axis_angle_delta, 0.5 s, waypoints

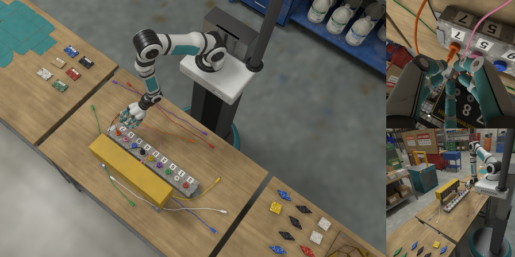R 482 -216 145, 62 -31 -72, 61 76 21, 28, tips 0 -22 147, 21 -7 147, 13 18 147, -13 17 146, -21 -7 147. Base. Camera 1022 525 1965, -37 -22 -90, -61 79 6

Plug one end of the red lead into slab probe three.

position: -4.8 6.4 3.2; rotation: 0.75 0.44 -0.50 23.7; gripper: 2.8; thumb: 0.0 0.0 0.0; index: 0.0 0.0 0.0; middle: 0.0 0.1 0.0; ring: 0.0 0.0 0.0; little: 0.0 0.0 0.0
base: 0.0 0.0 0.0
